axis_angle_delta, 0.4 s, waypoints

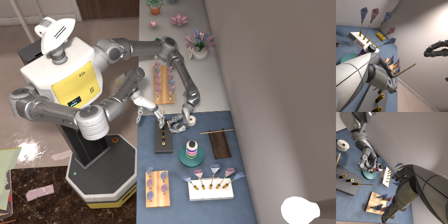R 443 151 279, 27 -36 -89, 86 51 5, 104, tips 9 -10 133, 25 112 135, 7 113 135, -11 113 131. L 476 250 151, -38 -90 -20, -92 36 12, 0, tips 18 -43 123, 19 -59 124, 7 -47 74, -11 -45 66. Base. Camera 1070 -346 1397, -43 43 -79, 73 68 -3

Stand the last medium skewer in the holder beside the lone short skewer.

right position: 0.0 0.0 -0.1
left position: -1.4 -4.0 0.2; rotation: -0.59 0.71 0.38 8.5; thumb: -0.1 -0.3 -0.1; index: 0.0 0.3 -0.1; middle: 0.0 0.0 0.0; ring: 0.0 0.1 0.1
base: 0.0 0.0 0.0
